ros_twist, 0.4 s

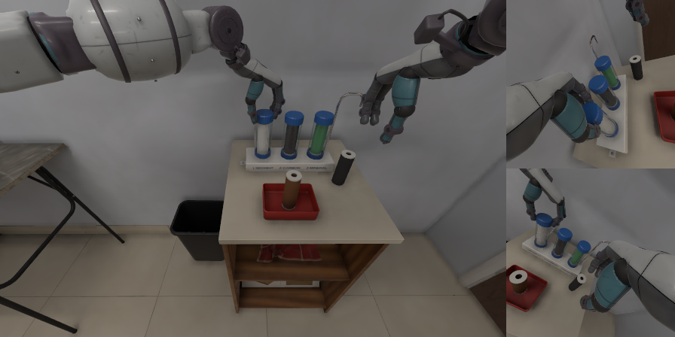R 633 -306 255, 1 1 -100, 100 -6 1, 59, tips 21 18 153, 30 97 154, 6 97 155. L 824 -75 196, 0 0 -100, -49 87 0, 49, tips 23 -23 153, 30 -93 154, 5 -92 154. Base. Camera 261 -5 462, 76 -5 -65, -6 -100 0

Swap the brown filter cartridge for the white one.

right_twist: {linear: {x: 0.000, y: 0.000, z: 0.000}, angular: {x: 0.00, y: 0.00, z: 0.00}}
right_gripper: {position: 0.059}
right_thumb: {thumb_x: 0.000, thumb_y: 0.000, thumb_z: 0.000}
right_index: {index_x: 0.000, index_y: 0.000, index_z: 0.000}
right_middle: {middle_x: 0.000, middle_y: 0.000, middle_z: 0.000}
left_twist: {linear: {x: 0.001, y: 0.000, z: -0.001}, angular: {x: -0.01, y: 0.00, z: -1.47}}
left_gripper: {position: 0.034}
left_thumb: {thumb_x: 0.000, thumb_y: 0.000, thumb_z: 0.000}
left_index: {index_x: 0.000, index_y: 0.000, index_z: 0.000}
left_middle: {middle_x: 0.000, middle_y: 0.000, middle_z: 0.000}
cmd_vel: {linear: {x: 0.000, y: 0.000}, angular: {z: 0.000}}
